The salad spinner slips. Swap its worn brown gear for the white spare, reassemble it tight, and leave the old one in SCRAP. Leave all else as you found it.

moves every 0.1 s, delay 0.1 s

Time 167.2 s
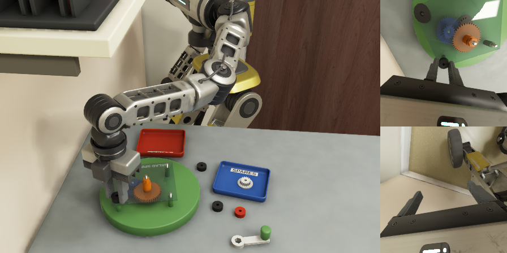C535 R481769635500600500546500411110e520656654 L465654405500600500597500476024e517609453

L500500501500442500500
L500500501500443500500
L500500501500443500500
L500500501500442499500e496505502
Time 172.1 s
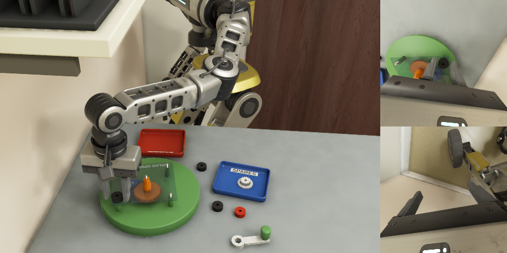C535 R481769635500600500546500411110e520656654 L465654405500600500401500514024e519606452

L500500500
hold
L500500500500491500500
L500500500500469500500
L500500500500450500500e498506501
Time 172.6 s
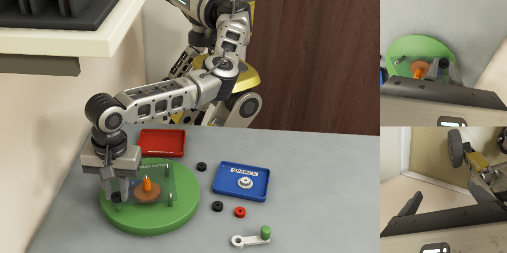C535 R481769635500600500546500411110e520656654 L465654405500600500400500502024e519606452

L500500500500443500500
L500500500500442500500
L500500500500443500500
L500500500500443500500
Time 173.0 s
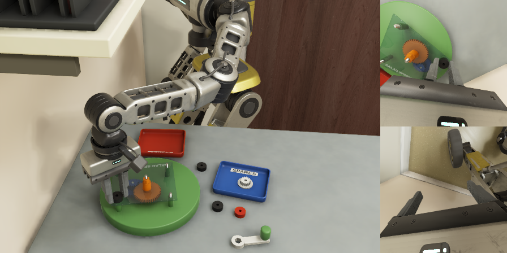C535 R481769635500600500546500411110e520656654 L465654405500600500432500426024e518608452

L500500500500442500500
L501500500500442500500
L501500500500443500500
L501500500500443500500
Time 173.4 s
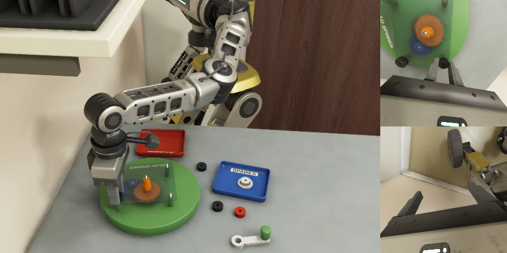C535 R481769635500600500546500411110e520656654 L465654405500600500513500401024e518608452

L500500500500442500500
L500500500500442500500
L500500500500442500500
L501500500500442500500
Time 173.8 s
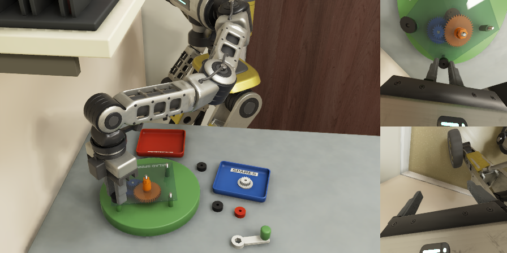C535 R481769635500600500546500411110e520656654 L465654405500600500590500456024e517609453

L500500500500443500500
L500500500500443500500
L500500500500442500500
L500500501500442500500
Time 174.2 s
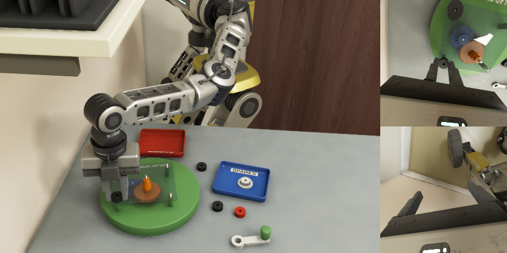C535 R481769635500600500546500411110e520656654 L465654405500600500592500540024e517610453

L500500501500442500500
L500500500500443500500
L500500500500443500500
L500500500500442500500
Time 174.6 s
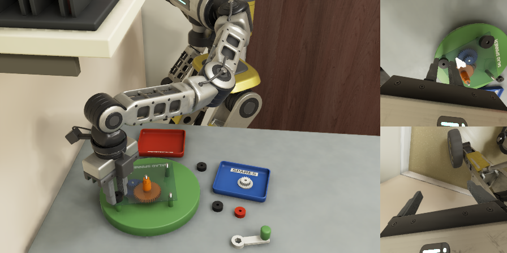C535 R481769635500600500546500411110e520656654 L465654405500600500539500592024e517611453

L500500500500442500500
L500500500500451500500
L500500500500474500500
hold
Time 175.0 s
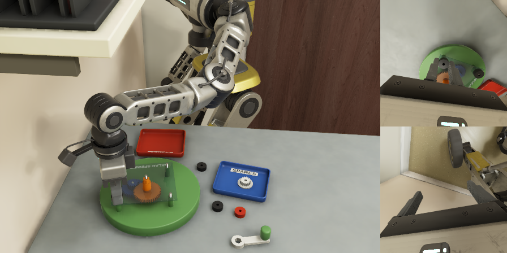C535 R481769635500600500546500411110e520656654 L465654405500600500464500593024e516612453

L500500500500499500500
hold
hold
L500500500500500500510
L500500500500500500509
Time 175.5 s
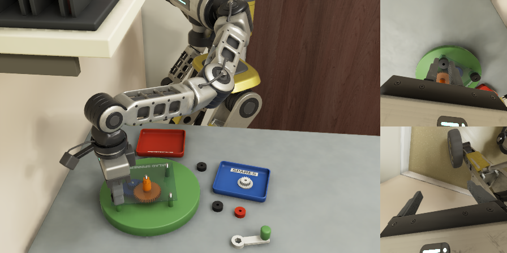C535 R481769635500600500546500411110e520656654 L465654405500600500462500593024e516612453

hold
hold
L500500500500509500500e498503501
L500500500500532500500
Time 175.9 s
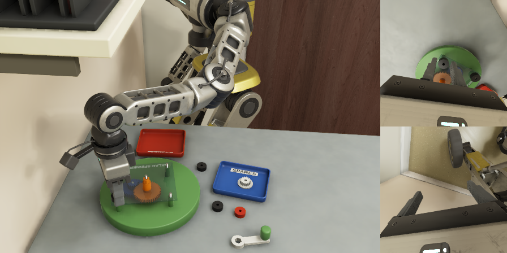C535 R481769635500600500546500411110e520656654 L465654405500600500464500593033e516612454

L500501500500550500500
L500500500500556500500
L500500500500557500500
L500500500500558500500
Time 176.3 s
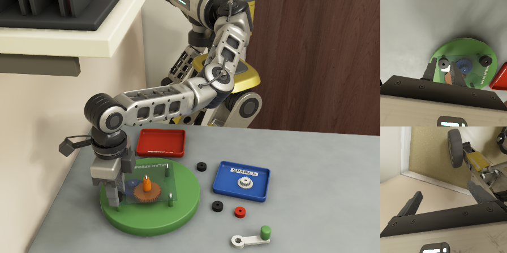C535 R481769635500600500546500411110e520656654 L465654405500600500536500593033e517611453

L500500500500558500500
L500499500500557500500
L500499500500557500500
L500500500500558500500
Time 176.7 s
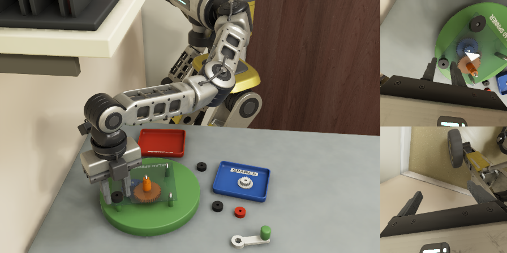C535 R481769635500600500546500411110e520656654 L465654405500600500594500533033e517610453

L500500500500558500500
L500500500500557500500
L500500500500557500500
L500500499500558500500
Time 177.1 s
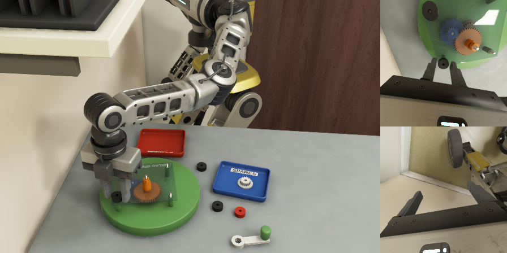C535 R481769635500600500546500411110e520656654 L465654405500600500586500449033e518609453

L500500499501558500500
L500500500501557500500
L500500501500557500500
L500500500500558500500
